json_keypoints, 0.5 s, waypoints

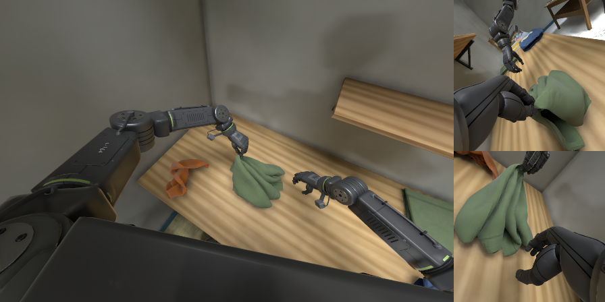R 415 -249 131, -1 0 -100, 81 59 -1, 36, tips 13 15 104, 18 64 105, 3 64 105, -11 64 102, -23 65 92. L 508 21 177, -4 -10 -99, 34 94 -10, 0, tips 13 -37 104, 19 -46 107, 5 -37 104, -11 -39 102, -23 -40 92. Base. Head 10 55. Camera 125 11 744, 56 10 -82, 18 -98 0
{"right": {"points": [416.2, -249.5, 250.8, 392.5, -265.9, 131.0, 437.7, -232.9, 130.6], "thumb": [12.8, 15.2, 104.2], "index": [17.7, 63.7, 105.2], "middle": [3.0, 63.9, 105.4], "ring": [-10.7, 64.3, 102.1], "little": [-23.4, 65.3, 91.7]}, "left": {"points": [512.5, 32.4, 296.7, 511.2, 30.2, 176.3, 504.4, 11.5, 178.4], "thumb": [12.7, -37.4, 104.3], "index": [18.9, -46.5, 106.7], "middle": [4.7, -37.4, 104.5], "ring": [-10.5, -38.5, 102.2], "little": [-23.2, -40.3, 92.0]}, "base": [0.0, 0.0, 0.000], "head": [0.176, 0.962]}

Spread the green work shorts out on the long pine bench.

{"right": {"points": [442.1, -226.9, 218.3, 421.0, -245.5, 98.4, 463.7, -209.3, 98.3], "thumb": [12.8, 14.5, 105.0], "index": [17.6, 63.4, 105.2], "middle": [3.3, 64.3, 105.0], "ring": [-10.6, 64.3, 102.1], "little": [-23.7, 65.1, 92.0]}, "left": {"points": [512.7, 32.7, 296.8, 511.2, 30.5, 176.4, 504.5, 11.8, 178.5], "thumb": [15.8, -63.1, 90.4], "index": [16.1, -27.8, 98.4], "middle": [4.1, -30.7, 100.5], "ring": [-10.5, -38.7, 102.2]}, "head": [0.176, 0.960]}
